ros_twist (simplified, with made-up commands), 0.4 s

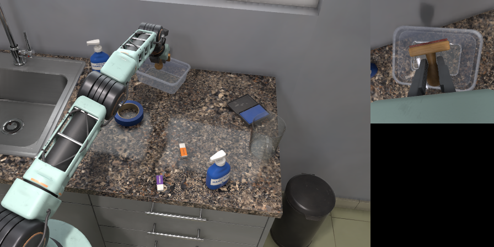R 889 -191 98, 47 -6 -88, -11 -99 1, 19. Camera -277 -407 1049, 66 6 -75, 12 -99 2

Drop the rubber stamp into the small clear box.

twist: {linear: {x: 0.001, y: -0.001, z: -0.002}, angular: {x: 0.01, y: 0.00, z: 0.00}}
gripper: {position: 0.009}
